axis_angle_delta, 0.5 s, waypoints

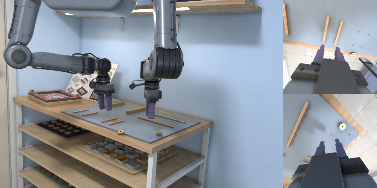R 244 -192 90, 1 -2 -100, -90 -43 0, 37. L 259 38 93, 9 -9 -99, -36 -93 5, 37. Base. Camera -895 -446 402, 95 25 -18, 27 -96 6

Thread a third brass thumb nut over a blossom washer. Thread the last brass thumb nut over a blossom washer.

right position: -2.3 -3.3 0.0; rotation: -0.01 -0.02 1.00 43.4
left position: -7.9 -8.9 0.0; rotation: -0.15 -0.03 0.99 34.9
